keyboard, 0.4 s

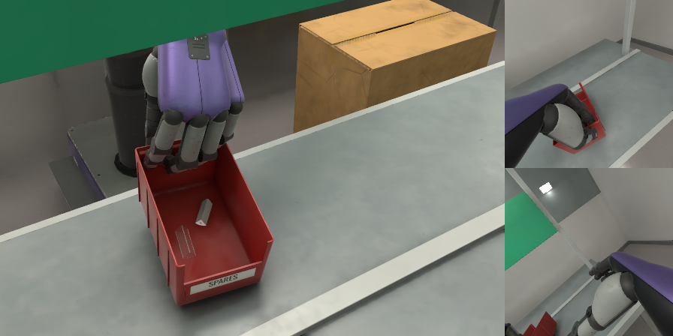R -600 448 675, 93 32 -17, -19 3 -98, 168, tips 26 -18 216, 37 182 218, 7 183 219, -22 184 213, -49 181 180. L -159 552 754, -34 93 12, -35 -24 91, 0, tips 27 -69 217, 37 -92 220, 7 -93 218, -22 -92 212, -48 -90 191. Camera 711, 0 61 79, 100 0 0

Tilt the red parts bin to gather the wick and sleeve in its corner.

L> d22 r36 s26 i8 j7
